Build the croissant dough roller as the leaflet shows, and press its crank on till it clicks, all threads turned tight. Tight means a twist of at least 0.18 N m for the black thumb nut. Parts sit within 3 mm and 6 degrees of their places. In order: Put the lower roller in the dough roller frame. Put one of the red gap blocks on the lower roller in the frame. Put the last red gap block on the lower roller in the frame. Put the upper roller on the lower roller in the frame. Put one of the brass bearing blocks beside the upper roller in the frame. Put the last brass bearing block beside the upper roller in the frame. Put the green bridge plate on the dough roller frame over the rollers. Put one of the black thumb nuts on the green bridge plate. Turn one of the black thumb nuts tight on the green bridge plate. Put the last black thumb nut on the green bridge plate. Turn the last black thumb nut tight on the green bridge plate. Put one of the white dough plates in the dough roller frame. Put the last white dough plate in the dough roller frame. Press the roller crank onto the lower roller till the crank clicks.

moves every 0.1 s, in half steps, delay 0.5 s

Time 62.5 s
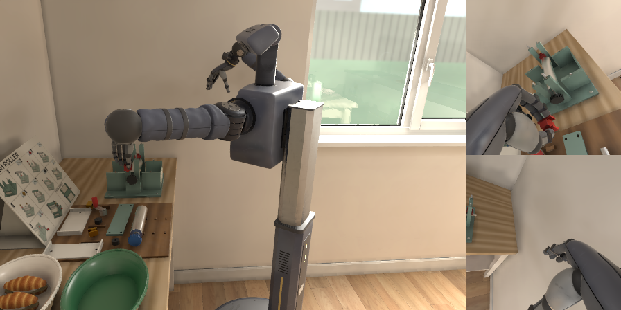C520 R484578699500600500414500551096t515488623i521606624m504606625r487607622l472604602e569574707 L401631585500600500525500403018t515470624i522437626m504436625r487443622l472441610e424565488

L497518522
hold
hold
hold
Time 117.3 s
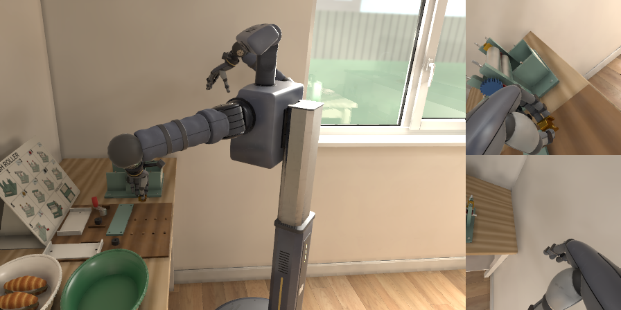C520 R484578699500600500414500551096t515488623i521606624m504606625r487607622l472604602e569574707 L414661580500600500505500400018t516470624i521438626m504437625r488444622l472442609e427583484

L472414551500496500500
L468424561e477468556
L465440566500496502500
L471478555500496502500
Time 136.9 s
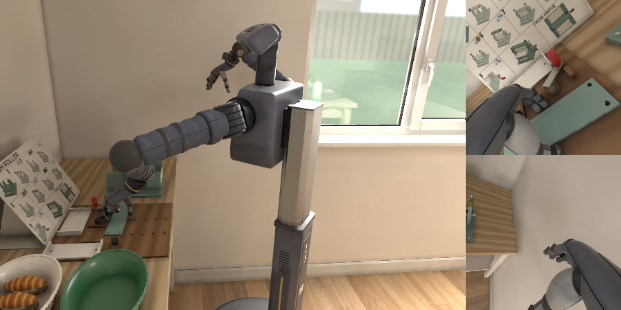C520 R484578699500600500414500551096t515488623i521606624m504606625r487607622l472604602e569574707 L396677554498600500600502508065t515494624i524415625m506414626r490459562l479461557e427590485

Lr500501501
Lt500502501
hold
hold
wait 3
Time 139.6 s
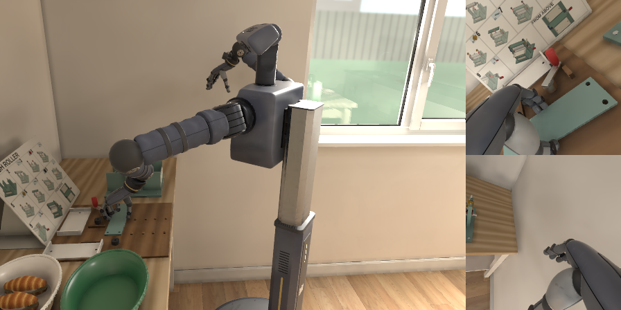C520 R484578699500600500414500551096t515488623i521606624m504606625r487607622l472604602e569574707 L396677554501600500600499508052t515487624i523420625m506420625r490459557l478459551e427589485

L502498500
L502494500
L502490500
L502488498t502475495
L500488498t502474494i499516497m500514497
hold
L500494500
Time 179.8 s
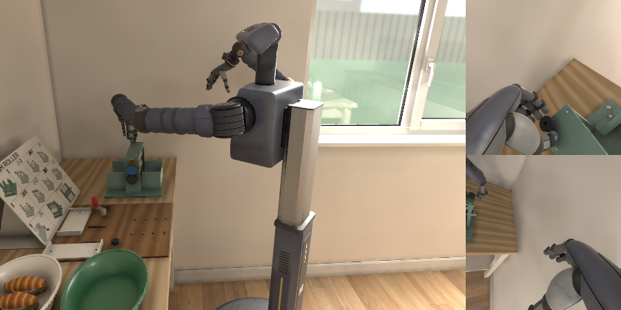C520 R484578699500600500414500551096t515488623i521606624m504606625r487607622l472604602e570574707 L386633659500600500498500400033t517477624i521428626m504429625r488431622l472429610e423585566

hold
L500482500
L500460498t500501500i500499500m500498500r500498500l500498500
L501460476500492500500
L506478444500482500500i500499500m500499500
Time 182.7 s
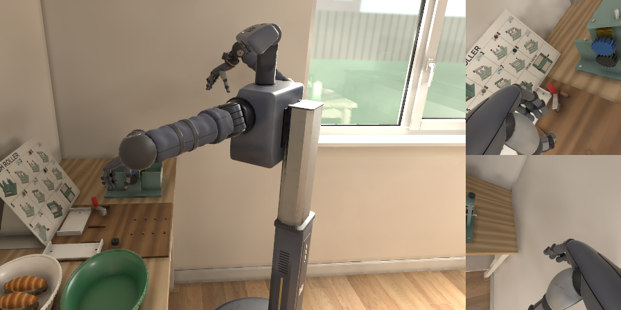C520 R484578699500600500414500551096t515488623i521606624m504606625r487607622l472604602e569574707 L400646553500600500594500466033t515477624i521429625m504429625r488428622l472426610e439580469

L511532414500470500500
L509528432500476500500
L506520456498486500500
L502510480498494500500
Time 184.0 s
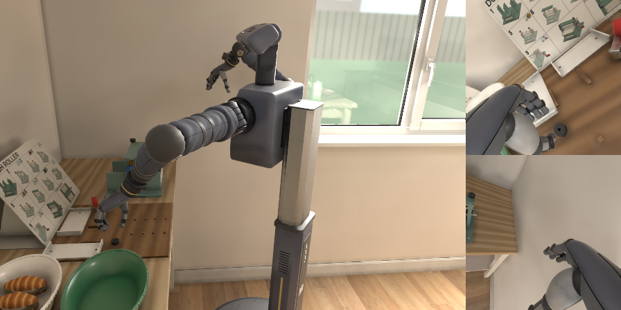C520 R484578699500600500414500551096t515488623i521606624m504606625r487607622l472604602e569574707 L405661514500600500599500511033t515477624i521429625m504429625r488428622l472426610e459569455

L502534500t500496500i500505500m500505500r500506500l500504500
L502520500t500496500i500505500m500505500r500506500l500505500
Li500505500m500505500r500506500l500505500
Lt500497500i500505500m500505500r500506500l500506500
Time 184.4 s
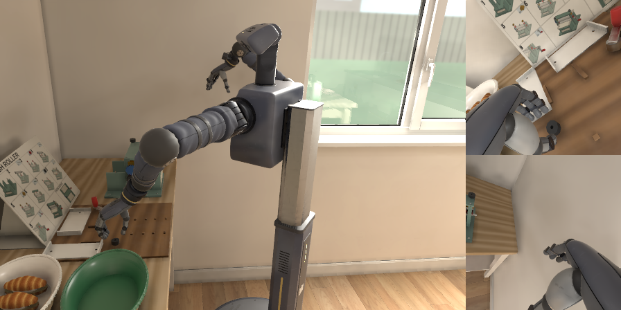C520 R484578699500600500414500551096t515488623i521606624m504606625r487607622l472604602e569574707 L405671514500600500599500511035t515478624i521428625m504428625r488427622l472425610e454573457

Lt500497500i500505500m500505500r500506500l500506500
Lt500501500i500501500m500501500l500506500
Lt501493498i499502499m500501499
Lt501486496i499505498m500502498
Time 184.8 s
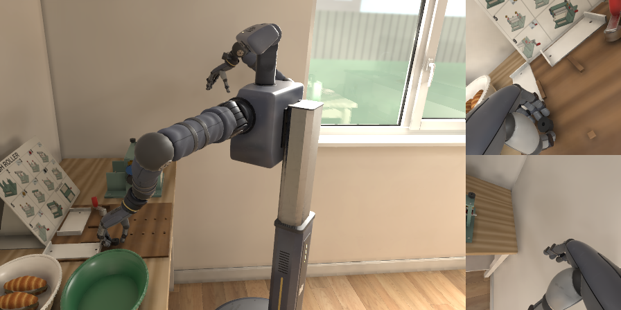C520 R484578699500600500414500551096t515488623i521606624m504606625r487607622l472604602e569574707 L405676514500600500599500511023t515473624i521435625m504434625r488435622l472432610e452576459

Lt502482495i499508497m500504498
L500496500t501489497i500506498
L500480500t501491498i500507498
L499462506
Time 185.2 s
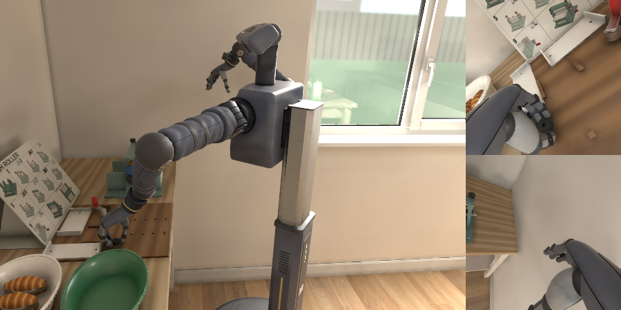C520 R484578699500600500414500551096t515488623i521606624m504606625r487607622l472604602e569574707 L405676514500600500599500511021t515473624i521437625m504436626r488441622l472439610e452576459

L499452533500504500500
L498446563500506500500
L498448584500508500500
L496450591500510500500
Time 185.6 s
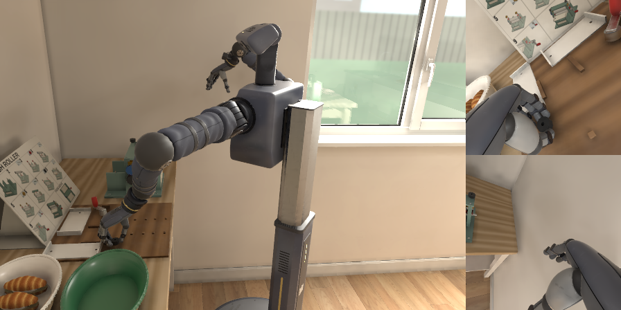C520 R484578699500600500414500551096t515488623i521606624m504606625r487607622l472604602e569574707 L405674514500600500599500511019t515470624i521437625m504436625r488441622l472440610e453575458

L496454593500510500500
L496454593500510500500e445524545
L498456594500510500500e440522556
L497456596500510500500e439520562
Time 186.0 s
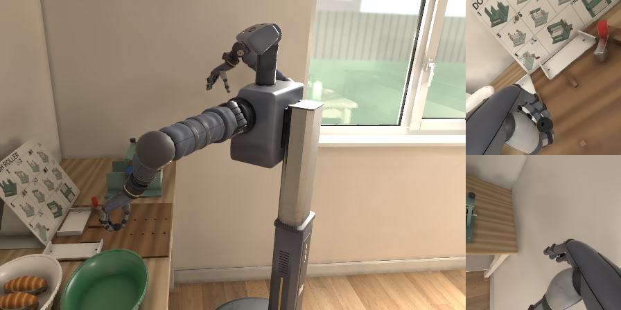C520 R484578699500600500414500551096t515488623i521606624m504606625r487607622l472604602e569574707 L405663526500600500600500507019t515471624i521438625m504436625r488441622l472440610e451576460

L497458596500510498500
L495456595500510500500
L496456593500510500500
L498456594500510500500
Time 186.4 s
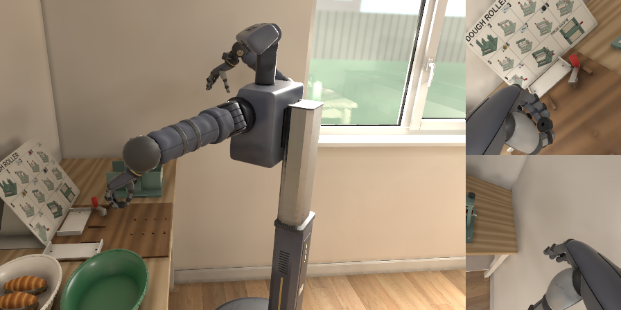C520 R484578699500600500414500551096t515488623i521606624m504606625r487607622l472604602e569574707 L404653546500600500600500499019t515471624i521438625m504436625r488441622l472440610e439581469

L498456594500510500500e453496582
L497456596502510500500
L497456596502510500500
L498458594500510500500
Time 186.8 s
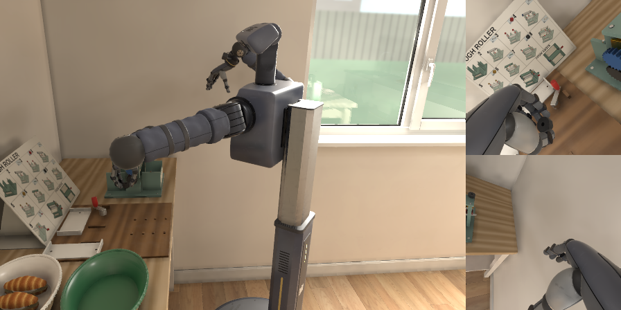C520 R484578699500600500414500551096t515488623i521606624m504606625r487607622l472604602e569574707 L403643567500600499600500492019t515471624i521438625m504436625r488441622l472440610e427585485

L496458593500510500500
L498464592500510500500
L498488573
L499510551502504500500e496500546
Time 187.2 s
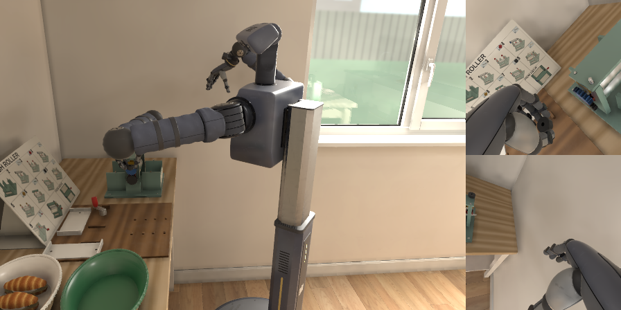C520 R484578699500600500414500551096t515488623i521606624m504606625r487607622l472604602e569574707 L403634588500600500599500484019t515471624i521438625m504436625r488441622l472440610e418584503

L499512524502504500500
hold
L500500498
hold
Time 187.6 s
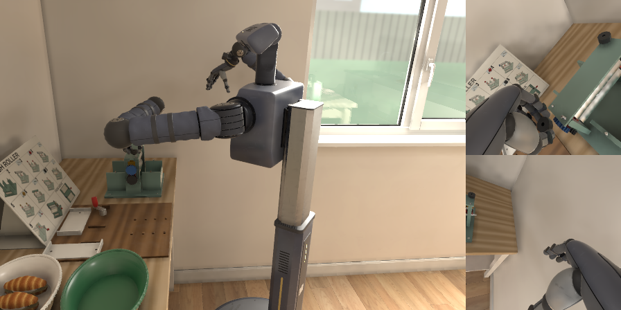C520 R484578699500600500414500551096t515488623i521606624m504606625r487607622l472604602e569574707 L402627607501600499598499478019t515471624i521438625m504436625r488441622l472440610e414583522

hold
L502504500
L502508500498500502500
L500508500
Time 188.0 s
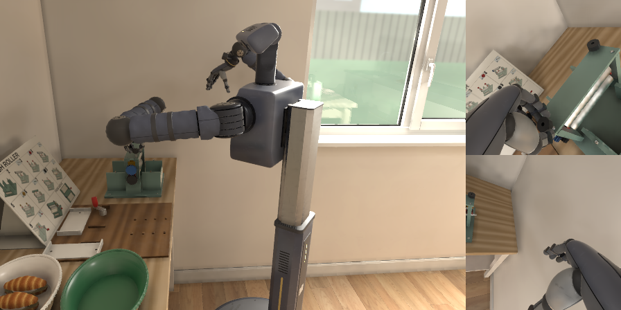C520 R484578699500600500414500551096t515488623i521606624m504606625r487607622l472604602e570574707 L402629610500600500597500476019t515471624i521438625m504436625r488441622l472440610e414583524

L500508500
L500510498
L500510498
L500510498
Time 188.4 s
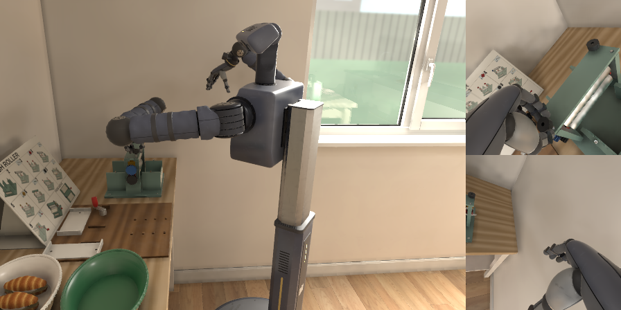C520 R484578699500600500414500551096t515488623i521606624m504606625r487607622l472604602e569574707 L402629611500600500597500476019t515471624i521438625m504436625r488441622l472440610e414583524

L500510498
Lt500490498i500506499
Lt500489497
Lt500487497i499507498
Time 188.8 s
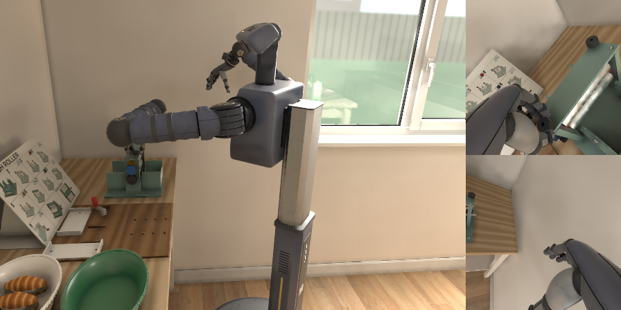C520 R484578699500600500414500551096t515488623i521606624m504606625r487607622l472604602e570574707 L402631611500600499597500476019t515471624i521438625m504436625r488441622l472440610e414585525

Lt500486496i499508497m501505498
Lt500489497i499507498m500504499
Lt500496499i500502500m500501500
L498502498t500501500i501499500m500499500r500499500l500499500
Lt500502500i501498500m500498500r500497500l500497500
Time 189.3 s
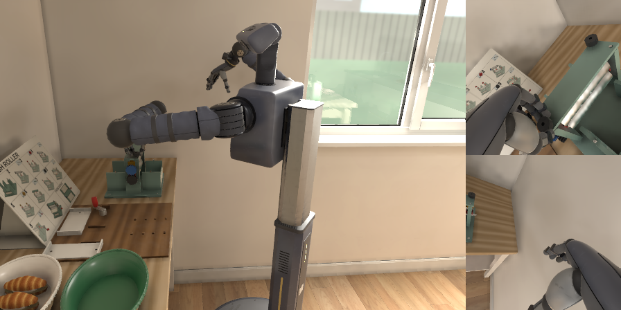C520 R484578699500600500414500551096t515488623i521606624m504606625r487607622l472604602e570574707 L402632611500600499597500476019t515471624i521437626m504436625r488441622l472440610e414585525

Lt500503500i500497500m500497500r500496500l500496500
Lt500504500i500496500m500496500r500496500l500496500
Lr500497500l500497500
Lt500501500i500497500r500494500l500495500
Lr500493500l500493500
Li499499500
L501500496
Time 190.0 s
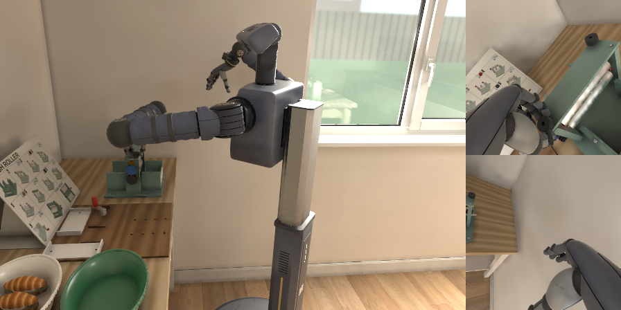C520 R484578699500600500414500551096t515488623i521606624m504606625r487607622l472604602e570574707 L402633610500600499597500476026t515474624i522434626m504432625r488438622l472436610e414585525

L495502476
L493502457502500500500
L506502464
L521500488
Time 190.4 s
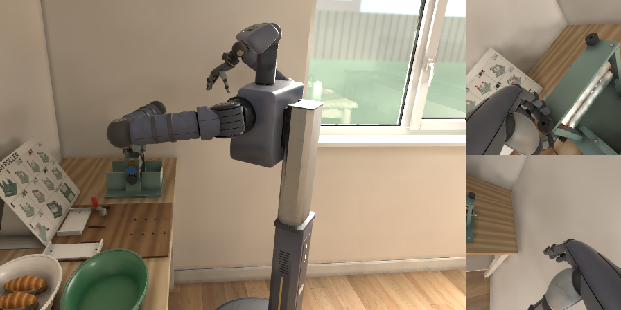C520 R484578699500600500414500551096t515488623i521606624m504606625r487607622l472604602e569574707 L402633610500600499597500476029t515476624i522431626m504431625r488430622l472429610e414585525

L523500526
L520500560
L523500579e496502575
L519502572i501507499e499498569
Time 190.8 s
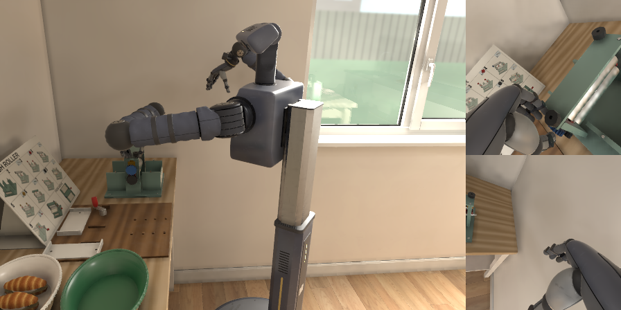C520 R484578699500600500414500551096t515488623i521606624m504606625r487607622l472604602e569574707 L402633604499600500597500476029t515475624i521431626m504431625r488430622l472428610e415586518

R505500503 L489500532m501506499e499496522
L456498486i500501500r501505499e499494477
L449498442i500499500e500494436
L472500424i500499500r500501500e503494423
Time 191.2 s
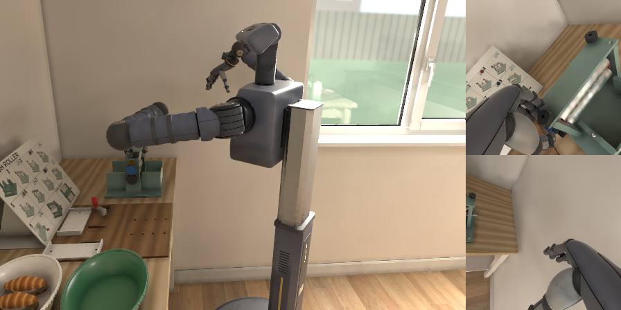C520 R483578698500600500414500551096t515488623i521606624m504606625r487607622l472604602e569574707 L405633613499600500597501477033t515475624i521429626m503425626r488430622l472428610e414586528

L507502438m500499500
L534502467t493494499
L539500517t498498500
L528498557
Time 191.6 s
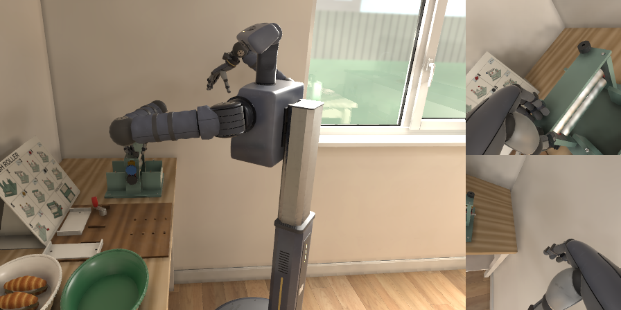C520 R485578699500600500414500551096t515488623i521606624m504606625r487607622l472604602e570574707 L400633613500600500597500476030t518477624i521431625m504431625r488430622l472428610e414585526

L524500577
R503502505 L518500574i501507499m500501500
L488500534m501506499
L456498486i500501500r501504499e498490473
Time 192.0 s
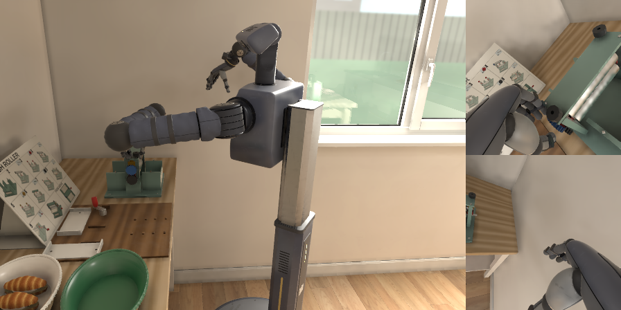C520 R484578698500600500414500551096t515488623i521606624m504606625r487607622l472604602e570574707 L403633604499600500597501477030t515476624i521430625m504430625r488431622l472428610e414585518

L451498442t501500500e499490438
R495498493 L472500424e502490425
L507502438t497499500
L534502467t493494499
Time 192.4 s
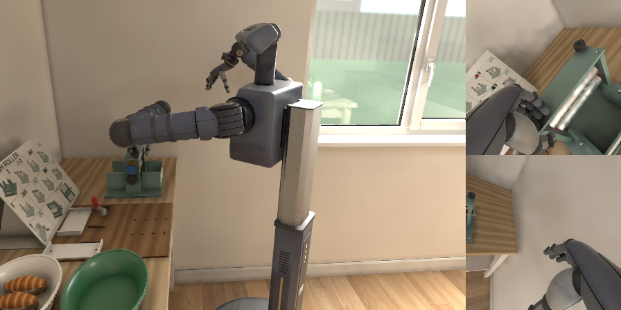C520 R484578699500600500414500551096t515488623i521606624m504606625r487607622l472604602e570574707 L405633618500600499597500476030t514476624i521431625m504430626r487429622l472428610e414587532

L539502517
L527500555t500499500
L524498577i501502500
L520500574i501507499
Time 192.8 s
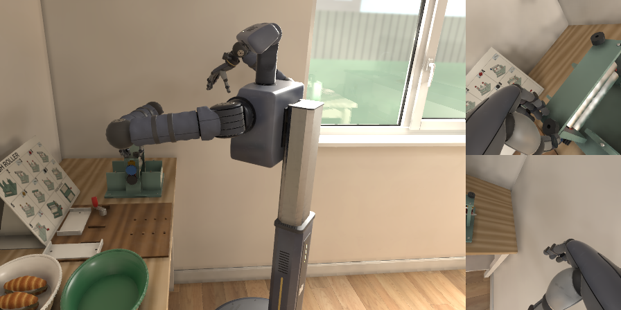C520 R484578699500600500414500551096t515488623i521606624m504606625r487607622l472604602e570574707 L400633606499600500597500476031t517478625i521431625m504431625r488430622l472428610e414585519

R505500503 L488500534
L456498486i500501500e498490473
L451498442i500499500e499488438
L471500426e502492425
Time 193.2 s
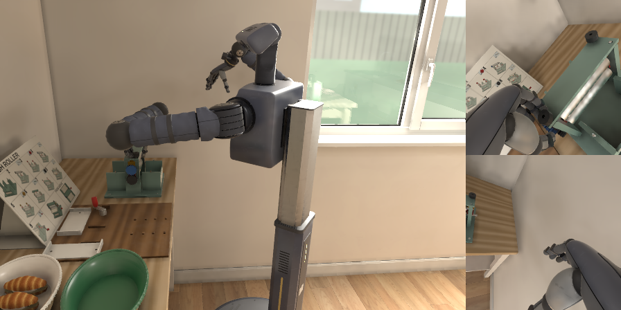C520 R483578698500600500414500551096t515488623i521606624m504606625r487607622l472604602e569574707 L405633613499600500597501477033t515475624i521429626m503425627r488430622l472428610e414586528

L507502438
L534502467t492494499
L539500517t498498499
L529500556
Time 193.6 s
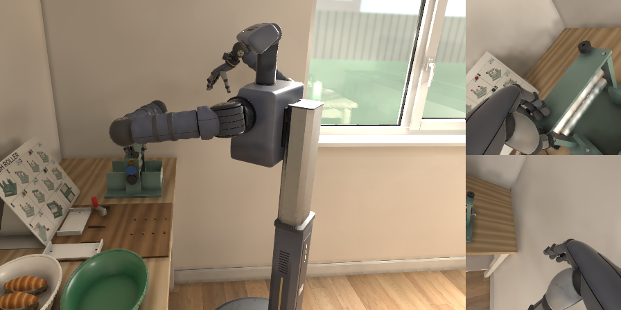C520 R485578700500600500414500551096t515488623i521606624m504606625r487607622l472604602e570574707 L400633615499600499597500476029t515475625i521432625m504431626r488430622l472428610e414586529

L524500577i500503500
L518500574i500507499
L488500534e500494529
L456498486
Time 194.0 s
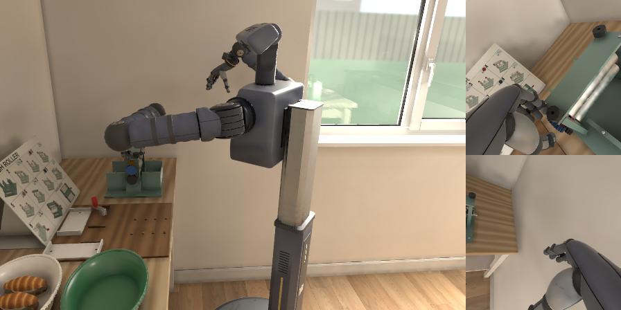C520 R484578698500600500414500551096t515488623i521606624m504606625r487607622l472604602e569574707 L404633605499600500597501477031t514475624i521428626m504431626r488430622l472428610e414586520

L451498442
L471500426i500499500
R497498495 L507502438t497499500
L534502467t494494500
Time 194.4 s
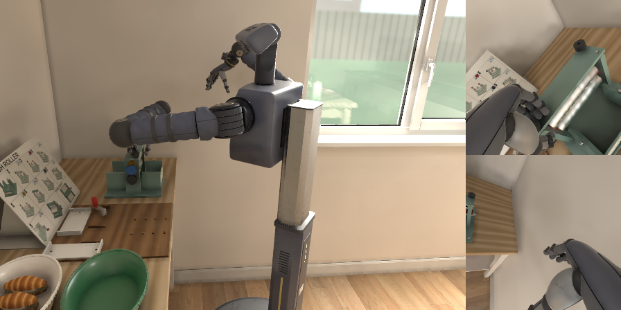C520 R484578700500600500414500551096t515488623i521606624m504606625r487607622l472604602e570574707 L405633618500600499597500476029t515475624i521431625m504431626r487429622l472428610e414586532

L539500517e497498522
L529500556
L524500577t501500500
R503502505 L518500574i501508500
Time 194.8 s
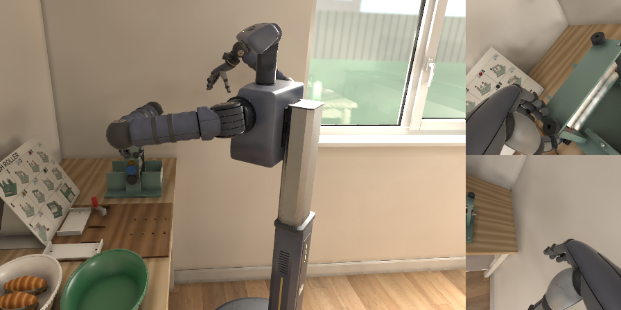C520 R485578699500600500414500551096t515488623i521606624m504606625r487607622l472604602e570574707 L399633607500600500597500476033t518479625i521431625m504431626r488430622l472428610e414586522

L488498534i500503500
L456498486i500501500
L451498442i500499500e499490438
L471500426e502490427
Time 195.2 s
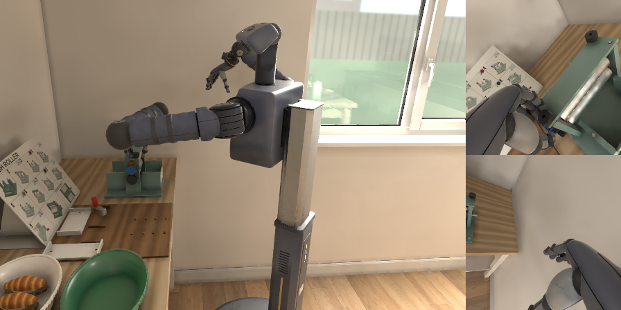C520 R483578698500600500414500551096t515488623i521606624m504606625r487607622l472604602e569574707 L405633613499600500597501477033t515475625i521429625m503425627r488430622l472428610e414586528

R497498495 L507500440e504498444
L534502467t492494499e504504474
L540502515t497497499e498500520
L529500556t499499500
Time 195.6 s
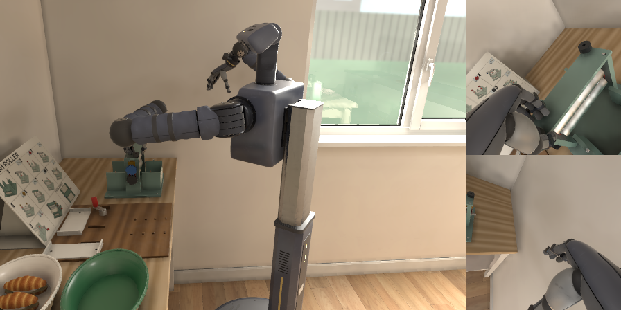C520 R485578700500600500414500551096t515488623i521606624m504606625r487607622l472604602e570574707 L400633615499600499597500476029t515475625i521432625m504431626r488430622l472428610e414586529

L523498579t501500500
L518500576i501508499
L488500534i500503499
L456498486
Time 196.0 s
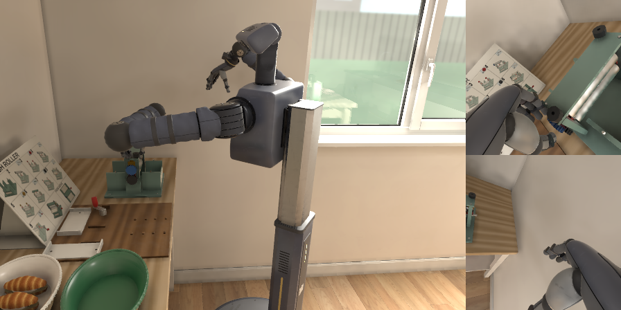C520 R484578698500600500414500551096t515488623i521606624m504606625r487607622l472604602e570574707 L404633605499600500597501477030t514475624i520428626m504431626r488430622l472428610e414585520

L451498442i500499500
L472500424
L507502438e504496444
L534502467t492494499e502494474
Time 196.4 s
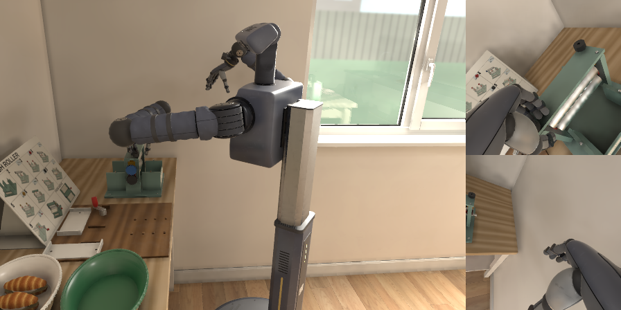C520 R484578700500600500414500551096t515488623i521606624m504606625r487607622l472604602e570574707 L405633618500600499597500476029t515475625i521432625m504431626r487429622l472428610e414586532

L539500517t498498499
L529498556
L523498579t501500500
L518500576i501508499
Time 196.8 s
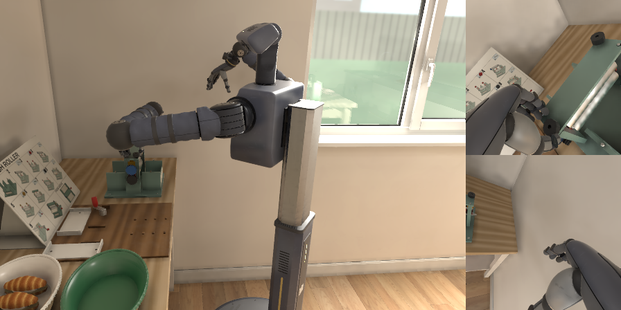C520 R484578699500600500414500551096t515488623i521606624m504606625r487607622l472604602e570574707 L400633605500600500597500477031t517478625i521431625m504431626r488430622l472428610e414586519

L488500534i500503499
L456498486i500501500
L451498442i500499500e500492436
L471500426e502490427
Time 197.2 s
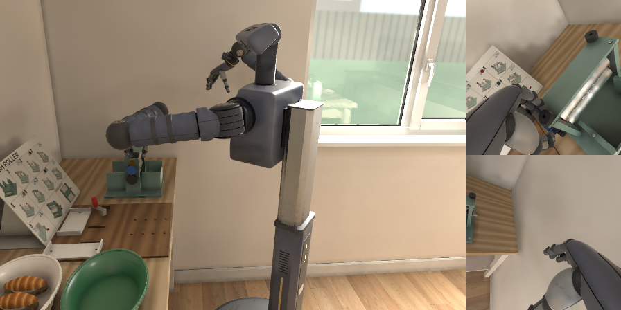C520 R483578698500600500414500551096t515488623i521606624m504606625r487607622l472604602e569574707 L405633613499600500597501477033t515475624i521429626m503425627r488430622l472428610e414586528

L497502448e503494451
L514502481t493494499
L518500502
hold
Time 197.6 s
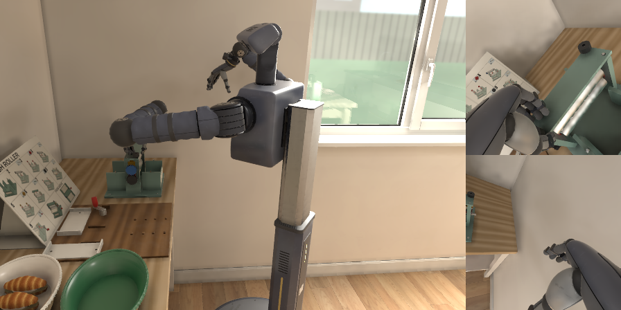C520 R485578700500600500414500551096t515488623i521606624m504606625r487607622l472604602e570574707 L400633613500600500597500476030t518476625i521431625m504431626r488430622l472428610e414586526

Lt501500500
Lt501500500
L501500496
L511500488
